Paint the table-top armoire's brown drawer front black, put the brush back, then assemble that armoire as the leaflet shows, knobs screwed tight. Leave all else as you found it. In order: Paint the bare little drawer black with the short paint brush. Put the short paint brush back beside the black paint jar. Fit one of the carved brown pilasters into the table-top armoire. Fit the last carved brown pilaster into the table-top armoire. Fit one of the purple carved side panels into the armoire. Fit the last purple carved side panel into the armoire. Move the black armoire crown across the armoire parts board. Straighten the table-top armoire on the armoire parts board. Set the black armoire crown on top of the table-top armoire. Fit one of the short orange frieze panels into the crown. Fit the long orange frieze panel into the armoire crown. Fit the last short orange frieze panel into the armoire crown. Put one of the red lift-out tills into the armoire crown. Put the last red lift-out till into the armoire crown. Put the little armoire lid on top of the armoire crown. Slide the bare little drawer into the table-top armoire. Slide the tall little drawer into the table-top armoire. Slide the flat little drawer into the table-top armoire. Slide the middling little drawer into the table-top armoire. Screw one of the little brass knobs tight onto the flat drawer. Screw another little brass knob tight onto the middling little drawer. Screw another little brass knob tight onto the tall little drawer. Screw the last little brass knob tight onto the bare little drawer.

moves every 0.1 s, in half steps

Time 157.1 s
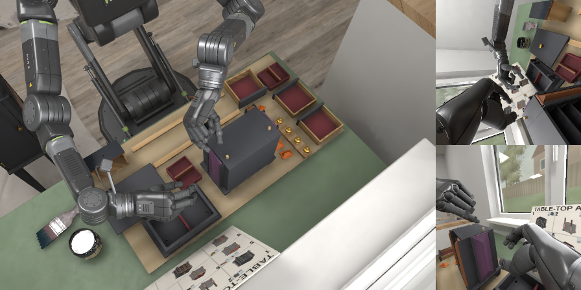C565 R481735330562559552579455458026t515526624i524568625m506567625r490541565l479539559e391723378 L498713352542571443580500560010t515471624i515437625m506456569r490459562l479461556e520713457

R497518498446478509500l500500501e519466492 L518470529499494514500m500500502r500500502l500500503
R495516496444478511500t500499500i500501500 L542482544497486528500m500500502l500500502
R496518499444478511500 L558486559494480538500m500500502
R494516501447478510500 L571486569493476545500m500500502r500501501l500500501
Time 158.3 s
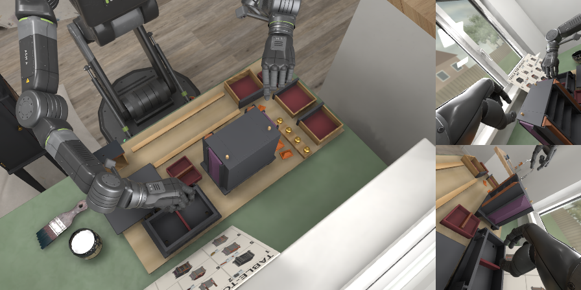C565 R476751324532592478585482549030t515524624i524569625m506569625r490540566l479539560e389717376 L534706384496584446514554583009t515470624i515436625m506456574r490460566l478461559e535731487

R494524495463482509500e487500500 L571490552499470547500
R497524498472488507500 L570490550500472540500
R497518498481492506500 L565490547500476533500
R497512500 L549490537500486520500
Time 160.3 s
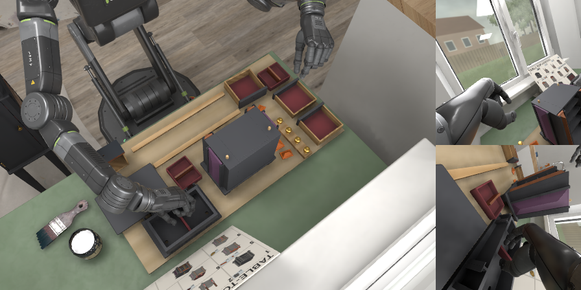C565 R476767320530587460580500560030t515524624i524569625m506569625r490540566l479539560e391722378 L553703397480580443476552582009t515470624i515436625m506456574r490460566l478461559e538732496

R500516500
hold
R499498502
hold
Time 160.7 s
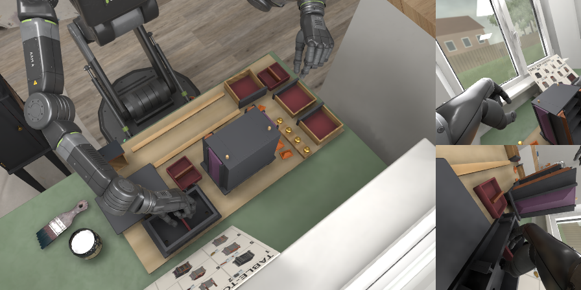C565 R476770320530587460580500560030t515524624i524569625m506569625r490540566l479539560e392722378 L553703397480580443476552582009t515470624i515436625m506456574r490460566l478461559e538732496

hold
Rt500505500i500495500m500496500
hold
Rt500505500i500495500m500495500
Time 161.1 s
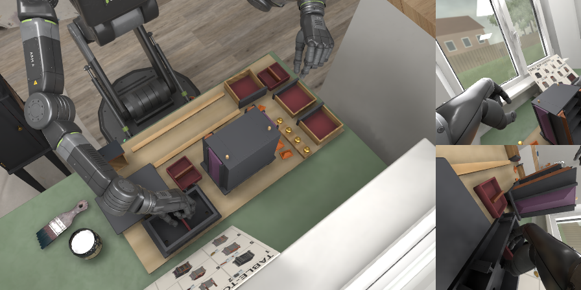C565 R476770320530587460580500560024t515527624i524566625m506566625r490540566l479539560e392722378 L553703397480580443476552582009t515470624i515436625m506456574r490460566l478461559e538732496

Rt500504500i500495500m500495500
Rt500504500i500495500m500495500
Ri500495500m500495500
Rt500504500i500495500m500495500
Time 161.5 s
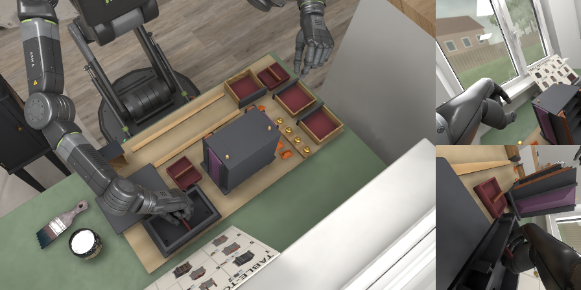C565 R476770320530587460580500560013t515532624i524560625m506561625r490540566l479539560e392722378 L553703397480580443476552582009t515470624i515436625m506456574r490460566l478461559e538732496

Rt500504500i500495500m500495500
Rt500504500i500495500m500495500
Rt500504500i500495500m500495500
Rt500504500i500500499m500500499
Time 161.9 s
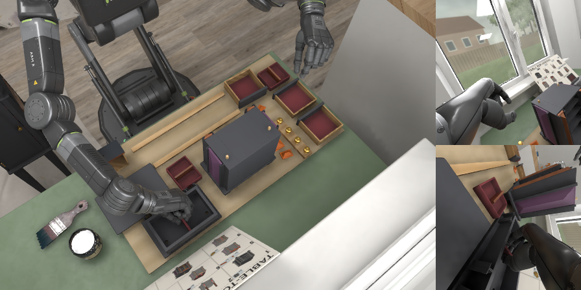C565 R477769320530587460580500560004t515536624i524556626m506556626r490540566l479539560e392722378 L553703397480580443476552582009t515470624i515436625m506456574r490460566l478461559e538732496

Rt500504500m500501499
Rt500506498i499495498m500496498
Rt501515494i498489497m499490496r500501498l500500498
Rt503523489i497484494m499485493r500500497l501500497
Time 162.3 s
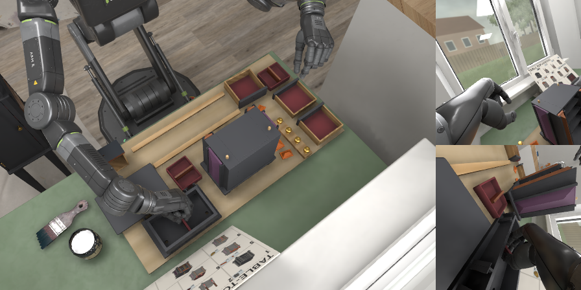C565 R476770320530587460580500560002t515538624i524555625m506555625r490540566l478539559e392722378 L553703397480580443476552582009t515470624i515436625m506456574r490460566l478461559e538732496

Rt503526488i496484494m499486493
Rr500500497l501501497
Rt503526488i496486494r500500497
Rl501500498
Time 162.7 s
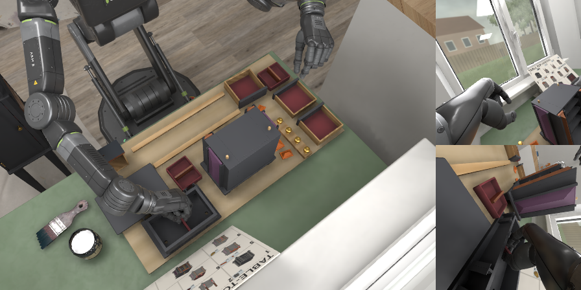C565 R476770320530587460580500560000t515538624i523554626m508554625r490540562l479540556e392722378 L553703397480580443476552582009t515470624i515436625m506456574r490460566l478461559e538732496

Rr500500497l500500498
hold
Rr500501497l500500498
hold
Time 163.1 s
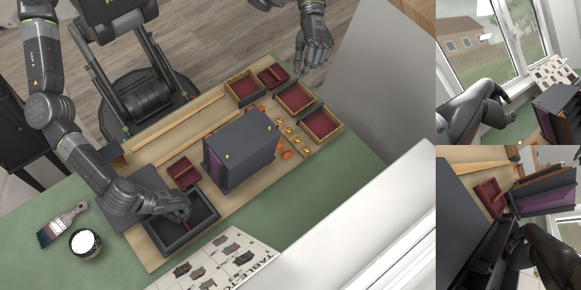C565 R476770320530587460580500560000t516538624i524554625m508554625r490540559l479540553e392722378 L553703397480580443476552582009t515470624i515436625m506456574r490460566l478461559e538732496

Rr500501498l500501498
hold
Rr500501499l502498502
Rl502498502
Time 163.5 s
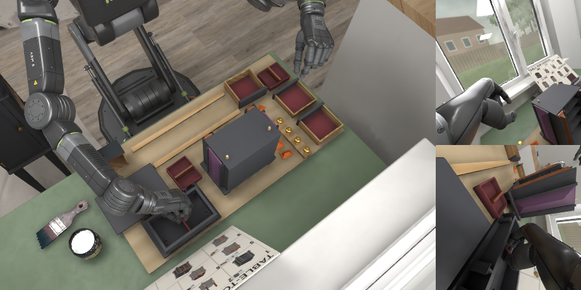C565 R476770320530587460580500560000t516538624i524553625m508554625r490541557l479540552e392722378 L553703397480580443476552582009t515470624i515436625m506456574r490460566l478461559e538732496

hold
hold
hold
hold
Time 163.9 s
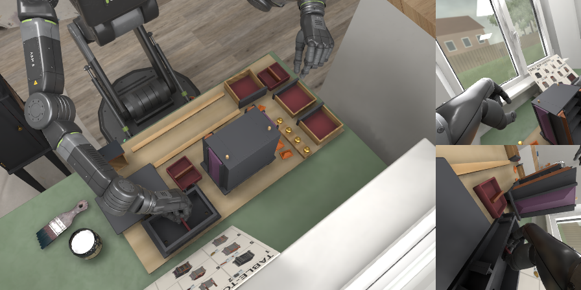C565 R476770320530587460580500560000t516538624i524554625m508554625r490541557l480539553e392722378 L553703397480580443476552582009t515470624i515436625m506456574r490460566l478461559e538732496

hold
hold
hold
hold
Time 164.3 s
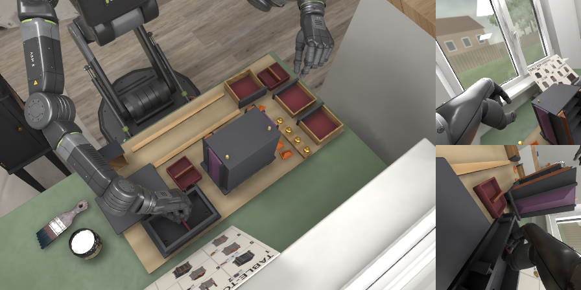C565 R476770320530587460580500560000t516538624i524554625m508554625r490541557l480539553e392722378 L553703397480580443476552582009t515470624i515436625m506456574r490460566l478461559e538732496

R501482498
R504468495
R506462495
R504468498
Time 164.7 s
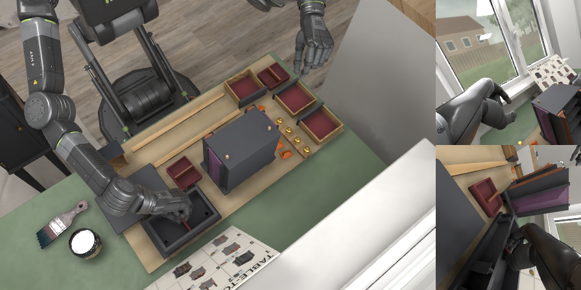C565 R477765319530587460580500560000t516538624i524553625m508554625r490541557l480539553e393720377 L553703397480580443476552582009t515470624i515436625m506456574r490460566l478461559e538732496

R502478501
hold
R499494502
hold
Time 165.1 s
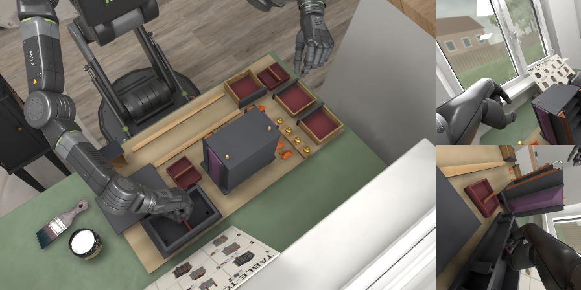C565 R477763319530587460580500560000t516538624i524553625m508554625r490541557l480539553e394719377 L553703397480580443476552582009t515470624i515436625m506456574r490460566l478461559e538732496

hold
hold
R499472502
R496444502
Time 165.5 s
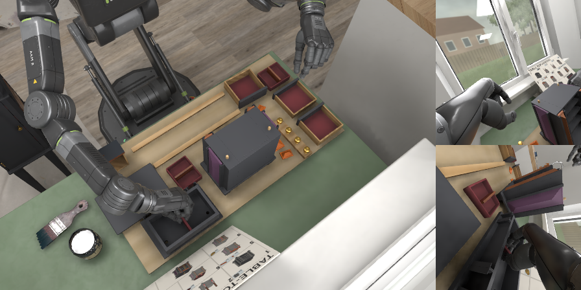C565 R478762319530587460580500560000t516538624i524553625m508554625r490541557l480539553e394719377 L553703397480580443476552582009t515470624i515436625m506456574r490460566l478461559e538732496

R492412501
R488396503503502500500e486456485
R486382505504504498500e485448484
R487380510507504498500e488448486
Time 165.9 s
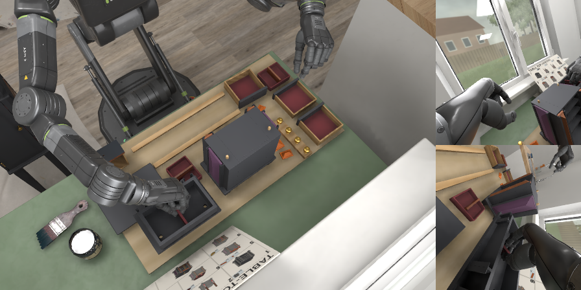C565 R476742319530587461581499559000t516538624i524553625m508554625r490541557l480539553e390711374 L553703397480580443476552582009t515470624i515436625m506456574r490460566l478461559e538732496

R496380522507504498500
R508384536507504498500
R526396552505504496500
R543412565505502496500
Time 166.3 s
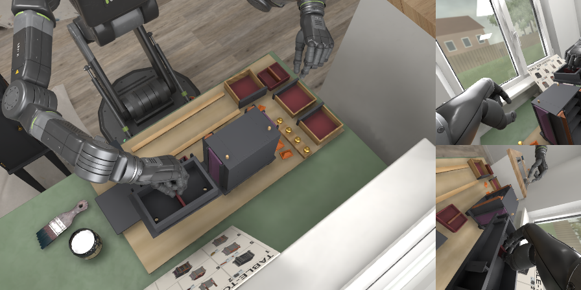C565 R477719325530588464582495556000t516538624i524553625m508554625r490541557l480539553e389702372 L553703397480580443476552582009t515470624i515436625m506456574r490460566l478461559e538732496

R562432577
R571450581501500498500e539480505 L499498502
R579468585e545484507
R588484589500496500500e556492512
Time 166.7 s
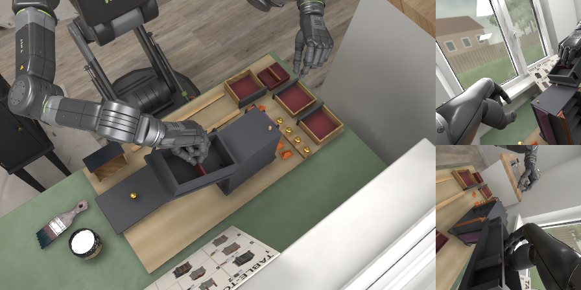C565 R491707341531588465583493556000t514538624i524552625m507550623r490541557l480539553e396697373 L553703397480580443476552582009t515470624i515436625m506456574r490460566l478461559e538732496

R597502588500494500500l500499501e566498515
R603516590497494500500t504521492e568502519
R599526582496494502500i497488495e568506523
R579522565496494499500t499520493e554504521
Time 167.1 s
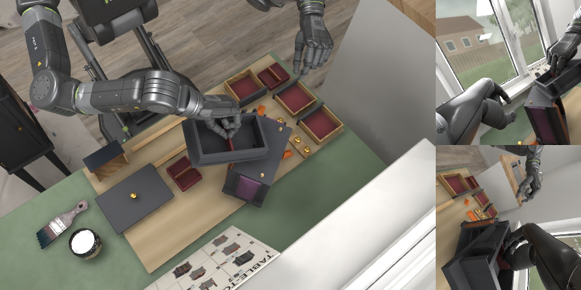C565 R511709357532588464581495558000t517542623i524554626m506545620r490541557l479538554e409697376 L554704397480580443476552582009t515470624i515436625m506456574r490460566l478461559e538732496

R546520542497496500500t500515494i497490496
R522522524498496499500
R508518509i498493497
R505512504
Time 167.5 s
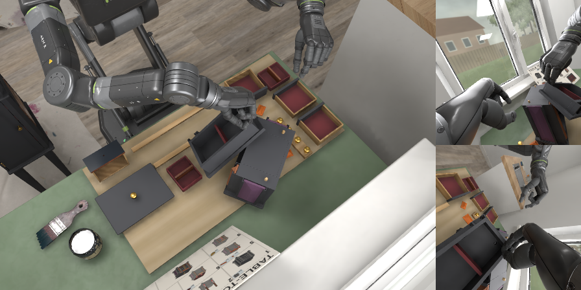C565 R517711363533587463580496560000t517544622i523550624m506544620r490542557l479538554e414697378 L553703397480580443476552582009t515470624i515436625m506456574r490460566l478461559e538732496

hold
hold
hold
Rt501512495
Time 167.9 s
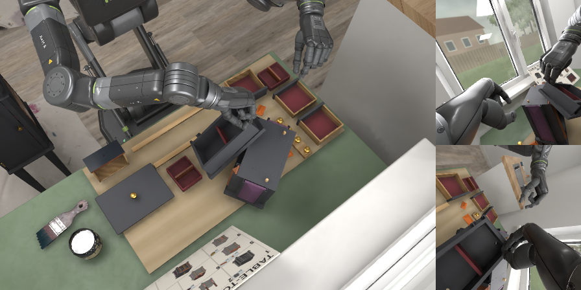C565 R517712363533587463580496560000t516543622i523550624m506544620r490542557l479538554e414698378 L553703397480580443476552582009t515470624i515436625m506456574r490460566l478461559e538732496

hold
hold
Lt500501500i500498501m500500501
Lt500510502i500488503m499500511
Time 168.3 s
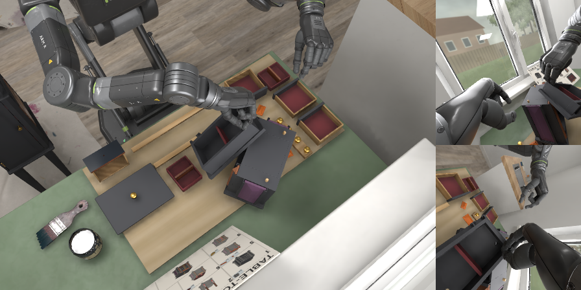C565 R517712363533587463580496560000t516543622i523550624m506544620r490542557l479538554e414698378 L553703397480580443476552582009t515470624i515436625m506457574r490460566l478461559e538732496

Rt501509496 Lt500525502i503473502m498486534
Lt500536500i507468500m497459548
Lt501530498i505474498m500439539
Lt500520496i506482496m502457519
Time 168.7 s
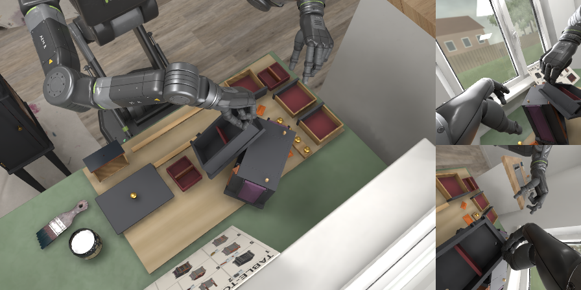C565 R517712363533587463580496560000t516542622i523549624m506543619r490542557l479538554e414698378 L553703397480580443476552582076t515503626i521403627m504422623r490460566l478461559e538732496

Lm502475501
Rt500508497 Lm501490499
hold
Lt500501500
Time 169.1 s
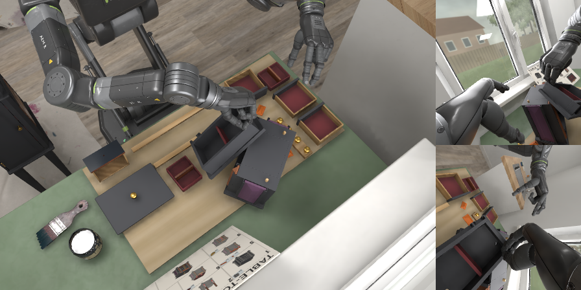C565 R518712363533587463580496560000t516542622i523549624m506543619r490542557l479538554e414698378 L553703397480580443476552582096t515512623i523398626m506395625r490460566l478461559e538732496

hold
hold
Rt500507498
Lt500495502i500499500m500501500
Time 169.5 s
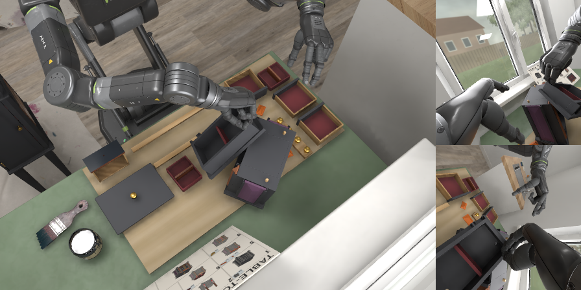C565 R518712363533587463580496560000t516542622i523549624m506543619r490542557l479538554e414698378 L553703397480580443476552582096t515512623i523398626m506394625r490460566l478461559e538732496

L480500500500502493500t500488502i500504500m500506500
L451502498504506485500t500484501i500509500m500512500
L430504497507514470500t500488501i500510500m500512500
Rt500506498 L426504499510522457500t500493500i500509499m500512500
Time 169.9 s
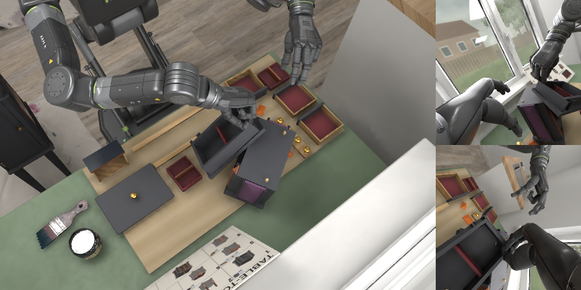C565 R518712363533587463580496560000t516541623i523549624m506543619r490542557l479538554e414698378 L545704397487583446486552584078t515498626i523407626m506404625r490460566l478461559e538733496

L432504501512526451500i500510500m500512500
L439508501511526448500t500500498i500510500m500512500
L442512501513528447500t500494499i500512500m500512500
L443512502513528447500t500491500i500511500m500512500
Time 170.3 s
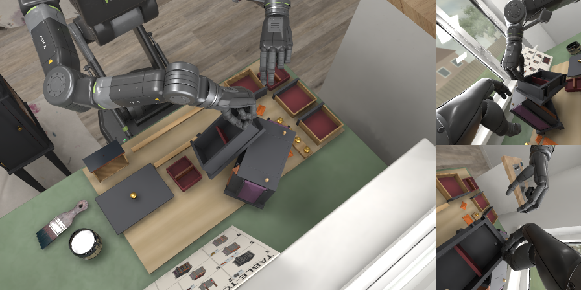C565 R518712363533587463580496560000t516541623i523549623m506543619r490542557l479538554e414698378 L532706397510588453521544587061t515495625i523419626m506419626r490460566l478461559e540729494

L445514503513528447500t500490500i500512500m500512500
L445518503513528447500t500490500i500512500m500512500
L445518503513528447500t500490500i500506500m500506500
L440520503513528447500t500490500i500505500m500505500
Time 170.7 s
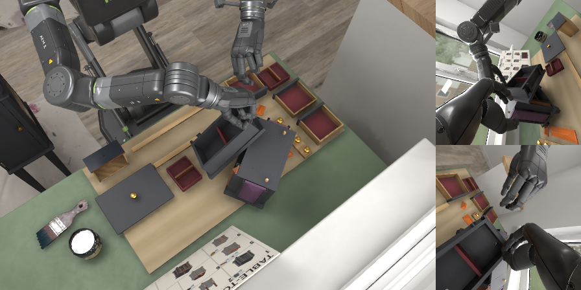C565 R518712363533587463580495560000t516541623i523549623m506543619r490542557l479538554e415698378 L521710398535583457551522583034t515482625i523433626m506433626r490460566l478461559e541724491

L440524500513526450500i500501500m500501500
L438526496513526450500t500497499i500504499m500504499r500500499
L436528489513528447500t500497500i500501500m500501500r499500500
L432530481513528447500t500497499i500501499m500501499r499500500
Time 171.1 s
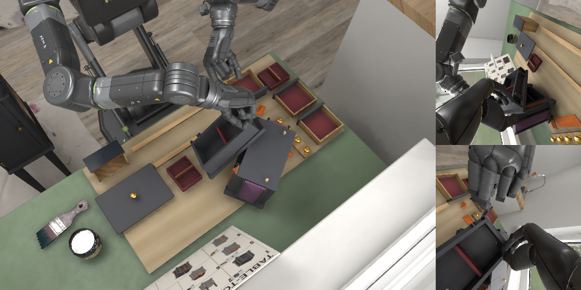C565 R518712363533587463580495560000t516541623i523549623m506543619r490542557l479538554e415698378 L509715396556569454569491571025t515476624i523436625m506436625r490460566l478461559e539720484

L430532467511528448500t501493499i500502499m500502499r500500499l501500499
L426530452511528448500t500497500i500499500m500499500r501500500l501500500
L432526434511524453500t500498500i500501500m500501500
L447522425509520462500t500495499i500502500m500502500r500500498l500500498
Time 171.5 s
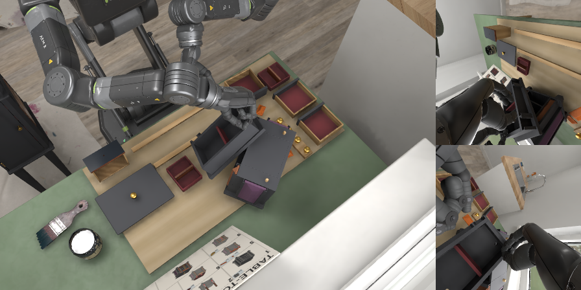C565 R517712363533587463580495560000t516541623i523549623m506543619r490542557l479538554e415698378 L495721386569549447572458556020t515471624i523436625m506436625r490460565l479461559e531715469

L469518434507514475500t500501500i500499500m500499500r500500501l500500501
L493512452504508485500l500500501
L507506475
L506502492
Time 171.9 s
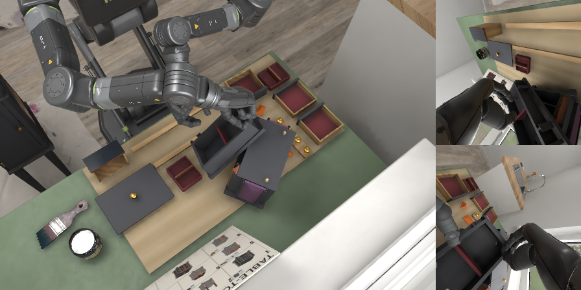C565 R517712363533587463580495560000t516541623i523549624m506543619r490542557l479538554e415698378 L491723375572541444569447549021t515471624i523435625m506435625r490460566l479461560e525712462

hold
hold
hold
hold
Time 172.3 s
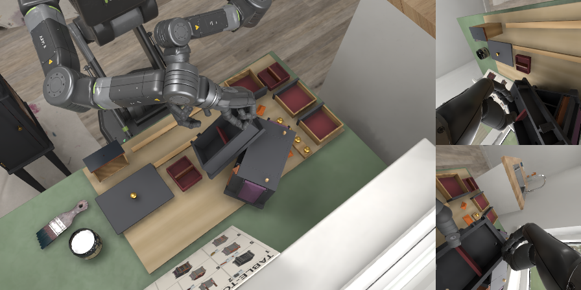C565 R517712363533587463580495560000t516541623i523549624m506543619r490542557l479538554e415698378 L491724375572542444569447549022t515472624i523435625m506435625r490460566l479461560e525713462

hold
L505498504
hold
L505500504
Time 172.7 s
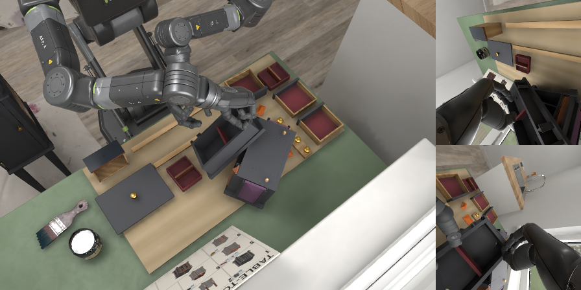C565 R517712363533587463580495560000t516541623i523549624m506543619r490542557l479538554e415698379 L491724375572542444569447549022t515472624i523435625m506435625r490460566l479461560e526713462

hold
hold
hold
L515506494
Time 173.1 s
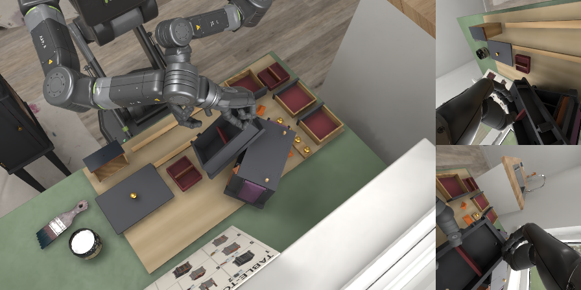C565 R517712363533587463580495560000t516541623i523549624m506543619r490542557l479538554e415698378 L492724375572542444569447549022t515472624i523435625m506435625r490460566l479461560e526713462

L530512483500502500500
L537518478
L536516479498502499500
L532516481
